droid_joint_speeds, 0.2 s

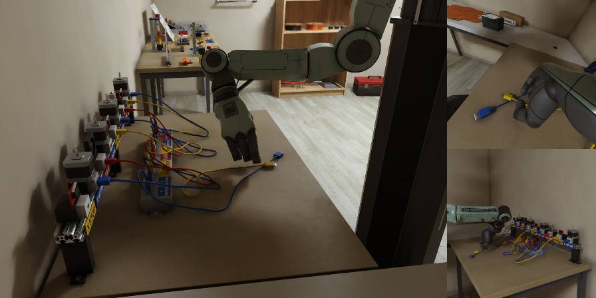R joints 36 6 83 36 -110 -86, 389 -93 25, -30 15 -94, 46 89 0, 8, tips 22 37 129, 24 75 131, 8 53 89, -14 49 79. Torso joints 767. Base. Camera 834 571 434, -42 -80 -43, -88 47 -1

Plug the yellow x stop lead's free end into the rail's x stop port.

[-0.02, -0.13, 0.11, -0.03, -0.04, -0.09, 0.94, 0.000, 0.000, 0.000, 0.000, 0.000, 0.000, 0.000, 0.000, 0.000, 0.000, 0.000, 0.000, 0.000, 0.000, 0.000, 0.00]
